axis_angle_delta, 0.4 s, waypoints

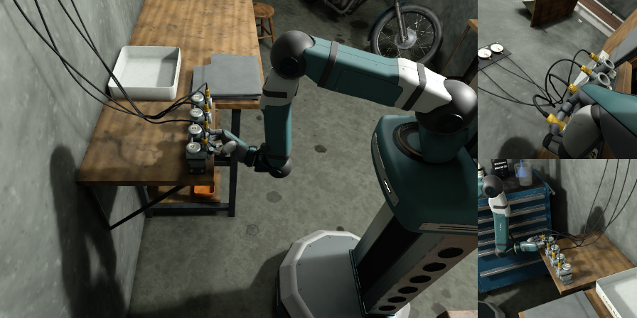R 597 -97 88, 91 40 12, 40 -92 5, 0, tips 22 37 105, 19 58 108, 7 45 62. Base. Camera 492 563 771, -1 -67 -74, -100 -4 4

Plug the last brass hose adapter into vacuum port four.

position: 0.0 -0.2 0.3; rotation: 0.89 0.41 -0.19 0.7; thumb: 0.0 1.9 -1.2; index: 0.5 -2.2 -1.6; middle: 0.0 0.0 0.0
base: 0.0 0.0 0.1
